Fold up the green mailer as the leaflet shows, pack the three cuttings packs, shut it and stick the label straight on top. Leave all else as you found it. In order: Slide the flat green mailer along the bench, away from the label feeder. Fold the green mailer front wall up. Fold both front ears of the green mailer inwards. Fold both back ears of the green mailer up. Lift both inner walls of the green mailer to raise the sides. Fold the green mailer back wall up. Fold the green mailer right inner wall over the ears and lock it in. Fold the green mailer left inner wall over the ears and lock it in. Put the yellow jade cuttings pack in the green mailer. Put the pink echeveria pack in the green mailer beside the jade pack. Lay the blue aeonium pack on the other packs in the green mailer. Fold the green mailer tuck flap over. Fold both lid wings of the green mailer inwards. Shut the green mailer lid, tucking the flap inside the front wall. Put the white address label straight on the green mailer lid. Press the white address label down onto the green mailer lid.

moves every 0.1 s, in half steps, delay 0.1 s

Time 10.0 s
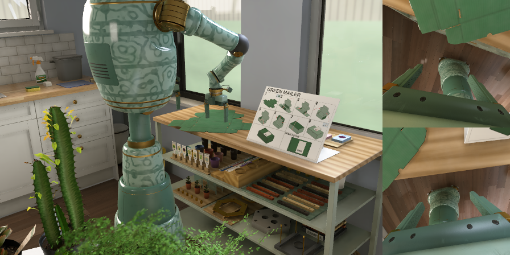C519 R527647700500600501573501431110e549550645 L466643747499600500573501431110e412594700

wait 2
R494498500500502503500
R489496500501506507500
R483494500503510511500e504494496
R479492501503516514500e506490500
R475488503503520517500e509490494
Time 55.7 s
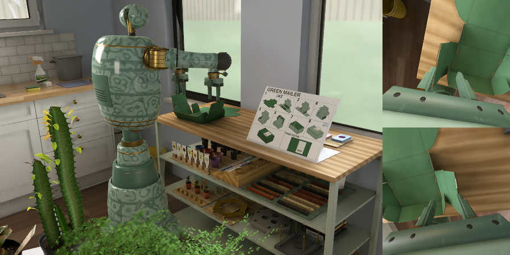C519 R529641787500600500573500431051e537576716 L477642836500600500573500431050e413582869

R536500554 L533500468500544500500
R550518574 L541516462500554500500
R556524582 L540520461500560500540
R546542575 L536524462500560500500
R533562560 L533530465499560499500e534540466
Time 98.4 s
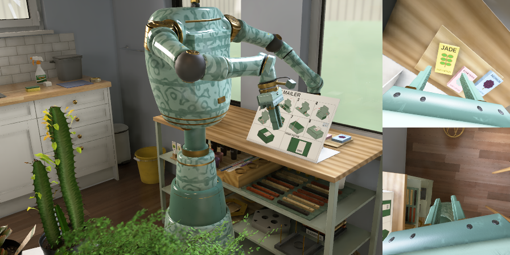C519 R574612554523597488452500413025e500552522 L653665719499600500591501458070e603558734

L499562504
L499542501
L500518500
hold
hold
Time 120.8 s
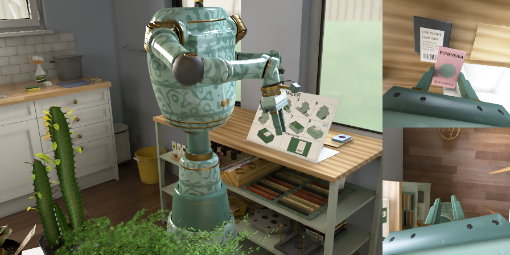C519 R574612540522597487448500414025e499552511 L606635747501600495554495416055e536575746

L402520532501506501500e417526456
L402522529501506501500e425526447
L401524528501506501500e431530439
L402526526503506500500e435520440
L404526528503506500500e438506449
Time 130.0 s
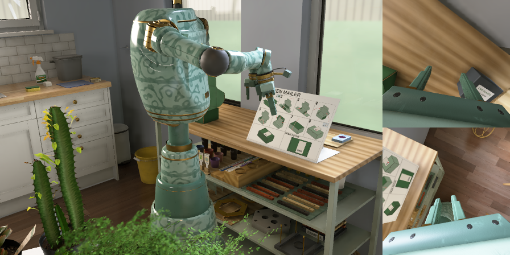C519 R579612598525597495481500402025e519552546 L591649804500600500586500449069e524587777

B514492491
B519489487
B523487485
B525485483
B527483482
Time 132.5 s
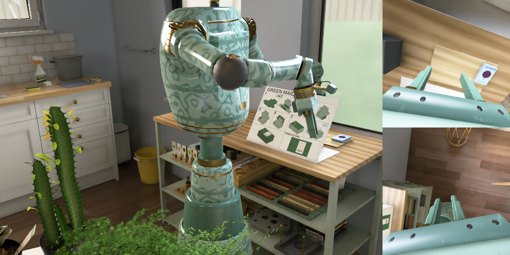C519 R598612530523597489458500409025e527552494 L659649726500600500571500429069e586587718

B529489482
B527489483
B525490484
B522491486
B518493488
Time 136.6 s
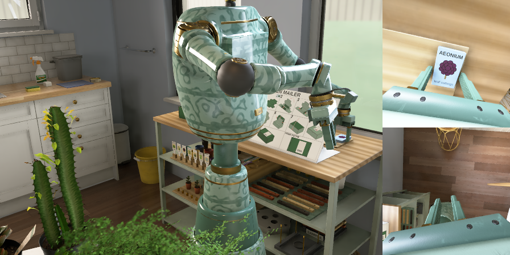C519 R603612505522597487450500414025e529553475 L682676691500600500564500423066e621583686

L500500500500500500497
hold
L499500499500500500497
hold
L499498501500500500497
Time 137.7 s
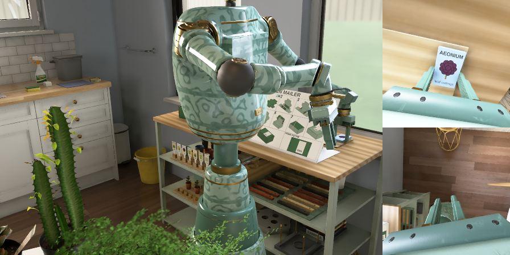C519 R603612505522597487450500414025e529553475 L682676691500600500564500423055e621583686

R503478492491450506500 L499470501
R503474489490442507500 L497464500
R503476489489440506497 L501464496500502500500
R504476487489440506500 L513460473499510501500
R504476487489440506497 L523456449497518503500
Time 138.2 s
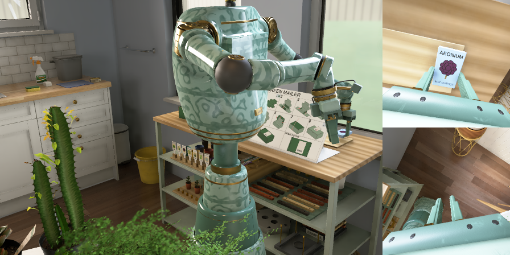C519 R604606503523597489495490401019e527550474 L683668690500600500563500422055e619578692

R504476487490440504500 L532448432494522503500
R503476489491440506497 L533442420494526503500
R503474489490440507500 L528442411496528501500
R503474489489440506497 L519446408496526501500
R504474490489440506500 L513448405496526501500
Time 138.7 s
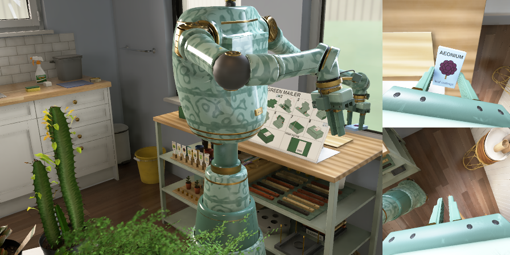C519 R605600500523597493550482415010e526548473 L691653669498600497543498410055e625575688

R503478492490444504497 L506450404497526503500
R500486494494466503500 L502452402496526501500
R500496497499488501497 L495454401496526501500
L487458401497526500500
R499500501 L480464399497524500500
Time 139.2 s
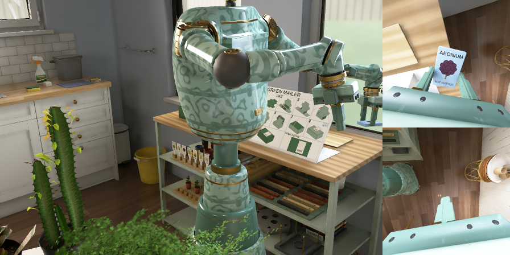C519 R606596498523597495575479437000e526547473 L692640642495600495520496402055e631575680

L474468399497524500500
L470468401497524500500
L465472402499524499500
L460476402499524499500
L453478403499522499500
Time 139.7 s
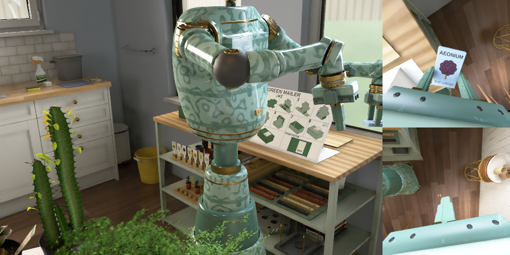C519 R606596498523597495575479437000e526547473 L685632615495600495497494400055e636577669

L448480408499522499500e505516451
L444484409499524499500e502516448
L443486410499522499500e502514445
L438488412499522499500
L437492413500522497500
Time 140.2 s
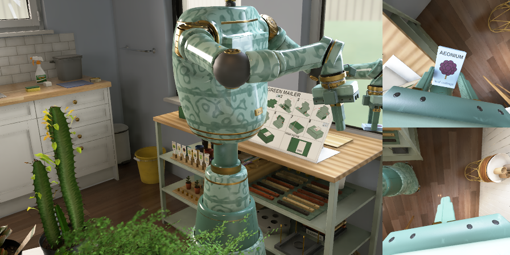C519 R606596498523597495575479437000e526547473 L671628589495600495476494403055e637581655

L431494416500522497500
L427496420500522497500
L424498423500520497500e486514438
L421500426501520499500e481514435
L418502431501520499500e479512436
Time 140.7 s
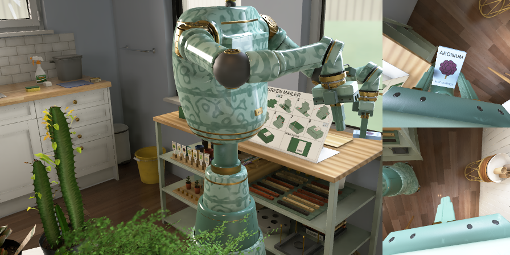C519 R606596498523597495575479437000e526547473 L652627566497600497456496410055e636584639

L414504436501520499500e476510439
L411508441500520497500e474512442
L411510447501520496500e471510445
L417510458503518497500e471510453
L428508470501514499500e475510463
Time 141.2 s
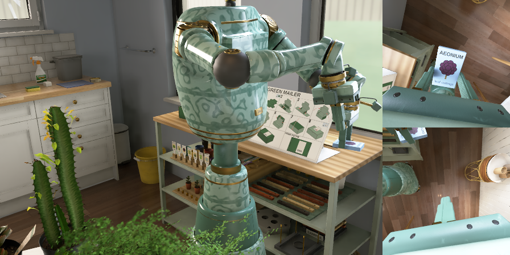C519 R606596498523597495575479437000e526547473 L628629549500600499440499420055e629587622

L458506486500508500500e485508481
L486502497
hold
hold
hold
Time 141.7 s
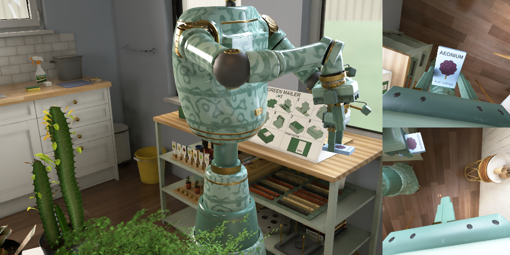C519 R606596498523597495575479437000e526547473 L621631546500600500436500423055e626588617

hold
hold
R497500500
hold
hold
hold
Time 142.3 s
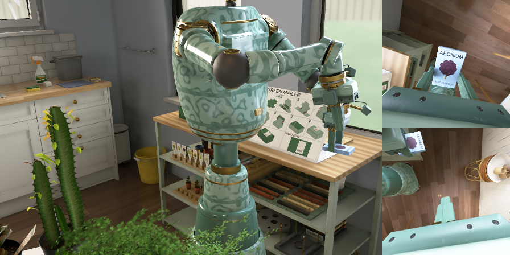C519 R605596498523597495575479437000e526547473 L621631546500600499436499423055e626588617

B498501503
B492503511
B484506522
B475509534
B467511545
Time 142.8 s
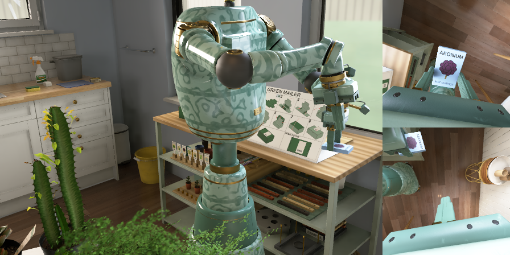C519 R607596503523597496577480440000e528547476 L621631552500600500439500421055e623588623

B460513555
B455515562
B450517568
B447517573
B445517576
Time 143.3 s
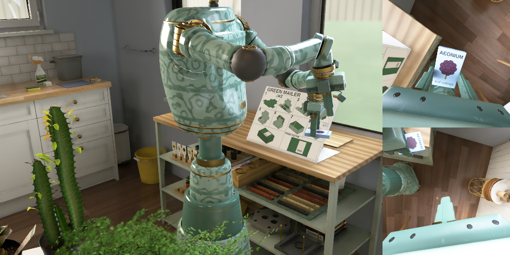C519 R611596540523597501588480457000e540547497 L615631591500600500457499410055e602588661

B444518577
B445518575
B447517572
B451516567
B456514561
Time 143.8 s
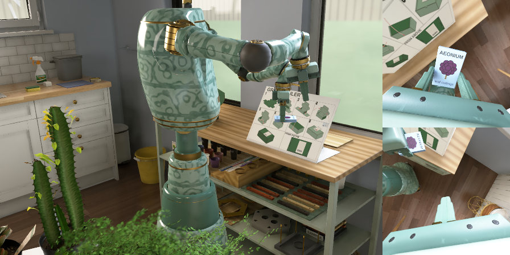C519 R604596590522597507597479484000e549547528 L593631640500600499484499401055e561588703

B462512553
B469511543
B477509532
B485506520
B494503509
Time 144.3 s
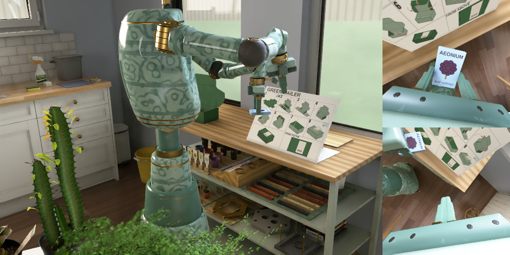C519 R592596620520597511598479503000e550547549 L572630666500600499503499400055e529588723

B499504506
L503500497501500501500 B500510513
B499518524
R496496510 B498526534
B497533543
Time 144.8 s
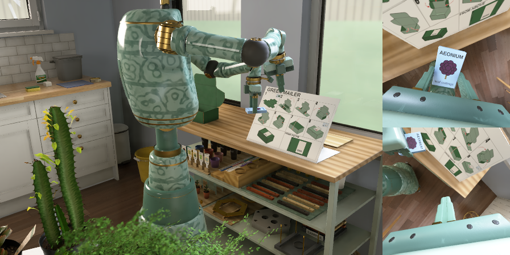C519 R592596630519597513598480508000e552547558 L569631676500600500508500400055e523588730

B496539551
B496544558
B495549564
B494552568
B494553571
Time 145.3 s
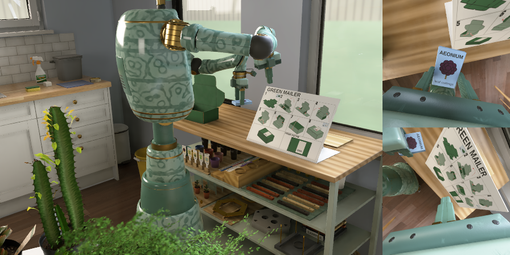C519 R587596678516597516594480527000e563547598 L556631717500600500528500404055e500588761

L497498500 B494554572
B494554571
B494552569
B494550566
B495546560
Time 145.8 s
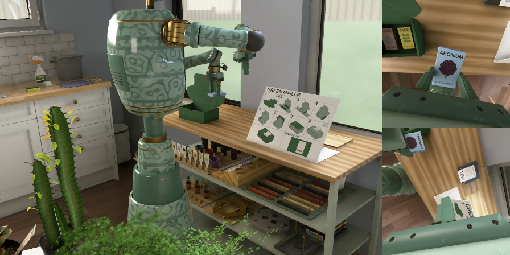C519 R566596737512597520583480552000e565547654 L526631767500600499553500415055e460588794

B496541553
B497535545
B498528537
B499520528
B499513517
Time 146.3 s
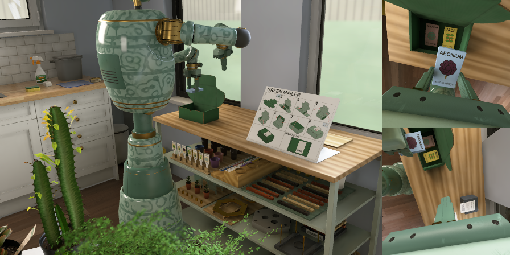C519 R542596775508597522572480567000e557547693 L496631797500600499568499427055e427588810

B500505507
hold
hold
hold
hold
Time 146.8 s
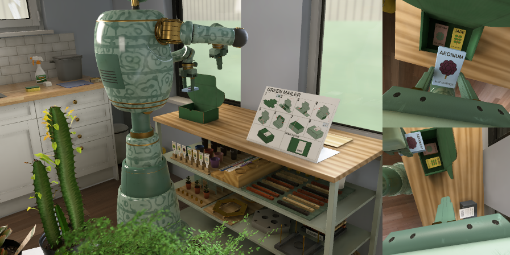C519 R538596780507597522570479569000e555547699 L492631800500600500571500429055e421588812

hold
hold
hold
R500504500 L500504500e501494513
R499518501e503514500 L499518499e503486534
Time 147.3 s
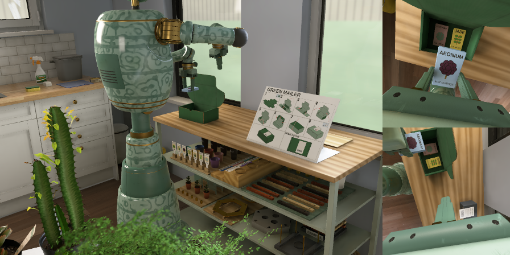C519 R538596780507597522570479569000e555547699 L491631801500600500571500429055e421588812

R500534500e504528501 L497534500e504488544
R501546499e506536500 L499546501e507496541
R500548500e504540501 L500550500e508500534
R499544499e504538501 L500544500e510500530
R497534500e507532501 L499532499e511498528
